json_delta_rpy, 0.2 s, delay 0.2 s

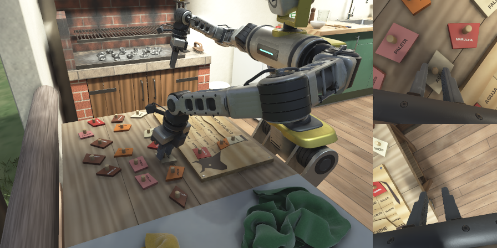R 315 -422 171, 24 -4 -97, -15 -99 0, 25. L 472 57 25, 19 -32 -93, -87 -50 0, 25. Base. Camera 613 746 498, -26 -84 -47, -95 30 0

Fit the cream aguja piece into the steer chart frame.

{"left": {"grip": 0.07}}
